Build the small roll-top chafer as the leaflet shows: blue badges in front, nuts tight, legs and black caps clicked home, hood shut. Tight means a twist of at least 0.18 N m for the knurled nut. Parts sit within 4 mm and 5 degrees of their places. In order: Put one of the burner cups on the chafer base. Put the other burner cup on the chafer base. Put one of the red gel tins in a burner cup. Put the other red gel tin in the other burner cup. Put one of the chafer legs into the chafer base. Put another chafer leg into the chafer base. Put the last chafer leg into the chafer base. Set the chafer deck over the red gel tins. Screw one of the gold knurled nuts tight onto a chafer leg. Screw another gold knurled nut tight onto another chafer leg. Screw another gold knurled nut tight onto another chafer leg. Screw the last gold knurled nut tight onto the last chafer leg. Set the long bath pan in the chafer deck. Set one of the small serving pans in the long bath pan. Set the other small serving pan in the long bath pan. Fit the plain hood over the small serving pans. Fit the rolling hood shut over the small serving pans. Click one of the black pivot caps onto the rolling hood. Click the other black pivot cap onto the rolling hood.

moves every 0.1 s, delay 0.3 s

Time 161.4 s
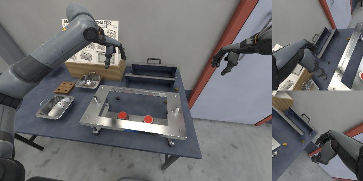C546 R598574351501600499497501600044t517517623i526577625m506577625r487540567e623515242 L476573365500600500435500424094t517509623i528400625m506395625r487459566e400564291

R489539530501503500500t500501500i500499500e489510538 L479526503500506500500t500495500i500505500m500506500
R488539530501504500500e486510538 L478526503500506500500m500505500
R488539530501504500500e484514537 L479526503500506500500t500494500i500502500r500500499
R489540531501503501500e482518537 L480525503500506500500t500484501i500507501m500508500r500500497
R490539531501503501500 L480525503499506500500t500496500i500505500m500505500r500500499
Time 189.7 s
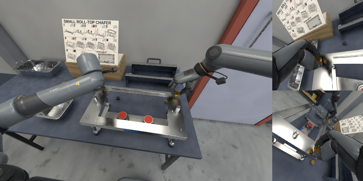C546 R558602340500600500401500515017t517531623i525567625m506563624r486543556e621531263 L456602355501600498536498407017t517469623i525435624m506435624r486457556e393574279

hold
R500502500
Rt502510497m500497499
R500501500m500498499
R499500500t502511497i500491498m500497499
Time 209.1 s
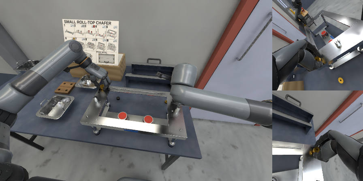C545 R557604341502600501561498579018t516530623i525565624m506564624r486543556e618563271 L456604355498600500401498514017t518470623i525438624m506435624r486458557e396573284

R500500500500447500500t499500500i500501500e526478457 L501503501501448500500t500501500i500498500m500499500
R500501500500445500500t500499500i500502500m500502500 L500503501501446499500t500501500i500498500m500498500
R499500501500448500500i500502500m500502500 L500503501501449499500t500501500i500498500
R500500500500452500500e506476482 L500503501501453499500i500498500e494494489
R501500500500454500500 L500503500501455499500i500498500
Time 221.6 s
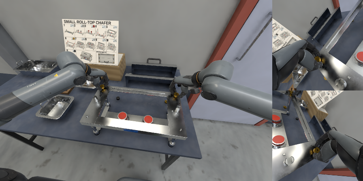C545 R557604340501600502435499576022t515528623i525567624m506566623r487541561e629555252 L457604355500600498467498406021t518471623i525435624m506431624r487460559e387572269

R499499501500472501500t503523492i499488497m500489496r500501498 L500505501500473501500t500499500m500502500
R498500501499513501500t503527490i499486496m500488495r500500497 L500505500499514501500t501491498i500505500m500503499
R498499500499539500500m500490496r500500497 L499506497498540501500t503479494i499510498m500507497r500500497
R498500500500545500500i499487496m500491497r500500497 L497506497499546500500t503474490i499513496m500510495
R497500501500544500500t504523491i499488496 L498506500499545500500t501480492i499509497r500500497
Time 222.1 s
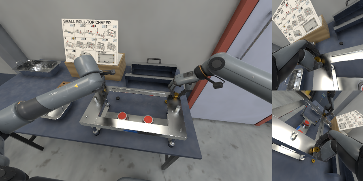C546 R557604340500600501407499537017t517531622i525565624m506563623r487541563e627557257 L457603355501600499515499401021t517470623i525433624m506433624r487460566e391577274

R498500501500544501500t504521493i499490497m500492497r500500497e502508493 L498506501499545500500t499482494m500511496r500500497
R498500502500546501500t504518494i499491497m500493497r500501497 L498505501499547500500t499483494i500506499
R498501503500549500500t504516495i499492498m500494498 L497506502499549500500t498483494m500510497r500500497
R498501503500553500500t504514496i499493498m500495498r500501498 L498506502499553500500t498484494i500505499m500509497r500500497
R498501504500554500500t504513496i499494498r500501499 L498506502499555500500t498485495i500504499m500508498
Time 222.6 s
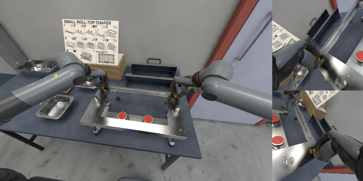C545 R557604340500600501468499595016t515531623i525565624m506564624r487541558e629558252 L457604355499600499435498424014t519466623i525438623m506433624r487460561e386569269

R499501504500554499500t503512497m500496499 L499506502499555500500t498486496i500503500m500507498r500499498
R499500503500542499500e474514536 L500506502499543500500t497488496i500502500m500506498
R499500503499520499500t504514496m500496499 L501506502499522500500t497488496i500501500m500505498r500499499
R500500502499505499500 Lt497489497m500504499r500499499
Rt505516496i499493499m500494498 Lt496490497i501500500m500503499r500499499
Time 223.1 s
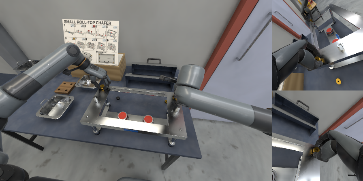C545 R557604341501600502558498581017t515530623i525564624m506564624r486543557e618569270 L456603354498600500400498509015t519468623i525438624m506434624r487459558e395572283

Lt497491497r500499499
L500501502500500500500t497491497i500499500
hold
hold
R500501502
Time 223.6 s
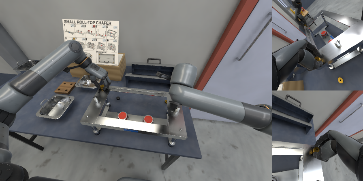C545 R557604341501600502562498579017t516531623i525565625m506564624r486543557e617570271 L456603354497600500401498513016t517468623i525438624m506433624r486457556e396572284

L500501501500500500500
hold
hold
hold
L500501501
hold
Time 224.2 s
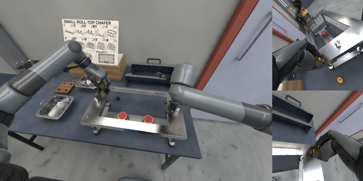C545 R557604341501600502561498579017t516530623i525564625m506564624r486543557e617570271 L455603354498600500401498513016t517468623i525437624m506433624r486457556e396572284

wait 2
R500501502499477500500t503513496i500494498m500496499 Lt498493498m500503499
R500501502499454500500t501505499i500498500m500498500 L500501501500497500500t499497499m500501500
R500501501500446500500t500499500i500501500m500501500e527477459 L502503502500481500500t500501500i500499500m500499500
R500501500500445500500i500502500 L503505502500464500500t500501500
R499501500500448500500t500499500i500503500m500503500 L502505502501457500500t500501499i500497500m500498500
R500501501500450500500t500498500i500503500m500502500e508476483 L501504501501457499500t501499499
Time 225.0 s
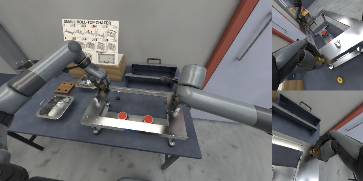C545 R557604341501600501522499598018t516529624i525564625m506564624r486543557e625563259 L455603354498600500400498507017t516469623i525437623m506432624r486457556e393572281

R502501501500453500500m500502500 L500504501500459499500t501499500
R502500502500456500500 L500504501500461500500t501499500i500498501m500498501
R502500502500456500500t501503500i500496500m500497501r500498510 L501504501500461500500t501499500i500498501
R501500502500453501500t501506499i500497500m500498500 L501504501500459500500t501499500
R499500501499457501500t500503500 L500504501500461500500t501502501i500495502m500500501r500503510
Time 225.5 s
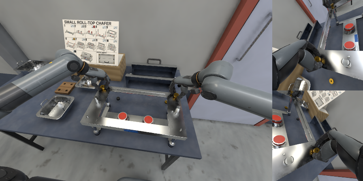C545 R557605340501600501434500575025t516526624i525568625m506568624r486543557e629554253 L456604355499600498424498435021t516471623i525435623m506431623r486457556e386568269

R498499501499491501500t500503499i500498499m500498499 L500504501500475500500m500507501
R499500501499529500500t500509498i500495499m500496499r500500498 Lt501499500i500498501m500503501
R499500499500544500500t501515496i499493498m500494498r500500497 L498505498500500501500t502485496i500505499m500505498r500499501
R498500500500544500500t502515496i499492498m500494498r500500497 Lt503474492i499511497m500508496r500500497
R497501501500544501500r500500497e503507491 L499505500499502500500t503472489i499515495m500512494e499501499
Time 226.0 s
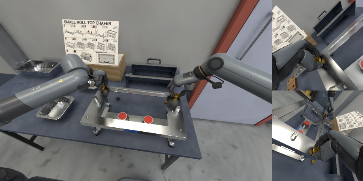C546 R558605340499600501405499530021t517528624i525565625m506565624r487541566e626557258 L457604355500600498473498404023t516473623i525435624m506432624r487460564e386570269

R497501501500546501500t503512497i499493498r500500497e499526499 L499505501499503500500t502475490i499513496m500513494r500500497e500501500
R498500501500549500500t503510497i500495499m500496499r500500497 L499505501499507501500t503475490m500514494r500500497
R498501502500553500500t503509498i500496499m500497499r500500497 L498505501499523501500
R498501503500555500500t502506498i500497499m500498499r500500499 L497505501499535500500t502475490r500500497
R498501503500555500500t500502500i500499500m500499500r500500501 L498505501499525500500
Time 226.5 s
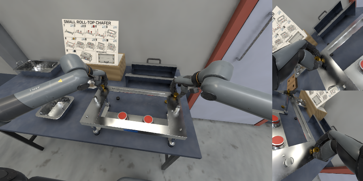C545 R557604340500600501460499591017t516530623i525564624m506563624r487541562e629558252 L457604355500600499471499404015t517467622i525438623m506434624r487460563e385569269

R498501503500545499500t499500500i500501500m500501500r500500502
R499500502499504499500t500499500m500502500 Lt501475490m500513495r500499498
R500501501499464499500t501499500i500502500m500502500
R501501499499448499500t501499500i500503500m500502500e526477462 L499504501500500500500
R501501499500446499500i500502500m500501500 Lt500475490r500499499
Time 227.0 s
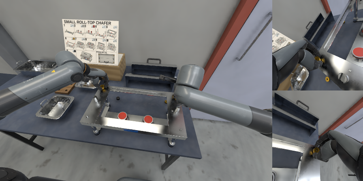C546 R557604341500600502552498585021t515528624i525565625m506565625r487541561e620571267 L457604355499600498438498421014t518467623i525438623m506434624r487460559e385566268

R500500500500448500500
R501500501500451500500t500499500r500500501e508474485
R502500502500453500500r500500502
R502500502499454500500r500500503
R500500502499463501500t501506500i500495500m500495500r500500504
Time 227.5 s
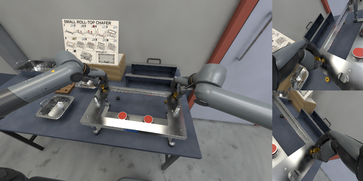C545 R557604340501600501461499592024t516527624i525568625m506567624r487541561e629558252 L457604355500600499438499421014t518467623i525438623m506434624r487458557e385566268

R499500501500482501500
R499501501t501503500i500495500m500495500
R499501501499501501500m500499500
R500501501499502500500t501513497i500495499m500495498r500500499
R500502501499503500500t503525492i499491497m500490496r500500497
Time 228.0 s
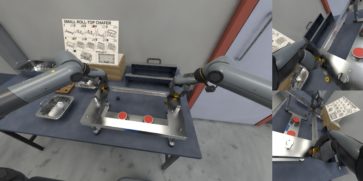C546 R557604340500600502416499555020t516528624i525564625m506564625r487541566e628556254 L457604354499600498438498421014t518467623i525438623m506434624r487458557e385566268

R499502501500511500500t504532487i499486495m500486493
R499502501500528500500r500500497
R499501501500534500500t504531488i499485495m500485494r500500497e502508492 Lt499475490i499510497r500499500
R499500502500520501500
R499501502t505530488r500500497
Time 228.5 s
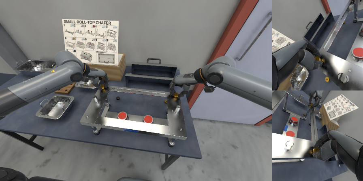C545 R557604340500600501425499566016t516531624i525563625m506563624r487541563e629555252 L457604355499600499438498421014t518467623i525438623m506434624r487458557e385566268

R499501502500501500500t506528489i499487495m500486493
Rt505527490i499488496m500487494r500501497
Rt505526491
Ri499489496m500488495r500501498
R499501502500501500500t505525491r500501499 L499505502500502501500
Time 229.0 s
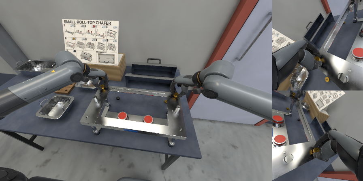C545 R557604341499600502445498583016t515530624i525562625m506563625r487541559e629558251 L457604355500600499438499421014t516467623i525439624m506434624r486457557e385566268

R499502501499518500500r500501499e498517501 L498505502499518501500
R499502501499539500500 L498506502499538501500
R499502502500550500500 L499507502499548501500e514513522
R498502502500551500500t505526490i499487495m500487494 L499507502499550500500
R498502502500536500500 L500507502499535500500
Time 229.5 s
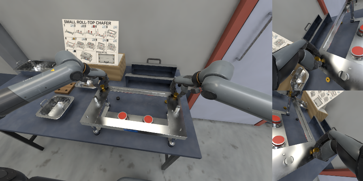C545 R557604341500600501454499589016t516530624i525562624m506563625r486542557e629561252 L457604355499600499430498429015t516467623i525439623m506434624r486457557e385566269

R500501502t506527490m500486494 L502507503499515500500
Rt508529489m500485494 Lt503473489m500511496
Rm500484493
R500501501500502500500i499487496
R500501501499511500500 L502507502499512500500
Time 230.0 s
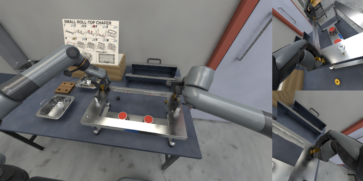C545 R557604341501600502521498598016t514531623i525562624m506564625r486543556e624570261 L456604355498600500401498488015t517468623i525439623m506435624r486457557e392570279

R500502502499522500500 L502507502499525500500
R500502502500528500500 L502507502500522500500
R501502502500529500500 L502507501500510500500
R501502501499520500500t508527490m500485493
R501502501499508500500
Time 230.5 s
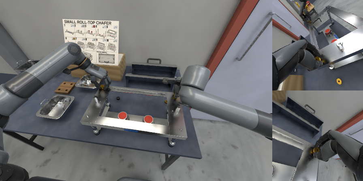C545 R557604341501600502542498591016t515531623i525562625m506564625r486543556e619574267 L456604355498600500400498510014t520468623i525439623m506436624r486457557e396571284

R500502501t509526491 L502507501
hold
L501501501500500500500
hold
hold
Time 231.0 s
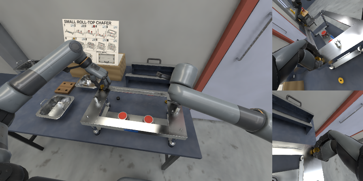C545 R557604341501600502561498579016t514531624i525562625m506564625r486543556e615576271 L456604355498600500401498514014t520468623i525439623m506436624r486457557e396571284

hold
L501500501500500500500
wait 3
Rt510526490i499488496m500486494
L500500500500500500500
Lt502473489i499511496m500511495
hold
L501500501
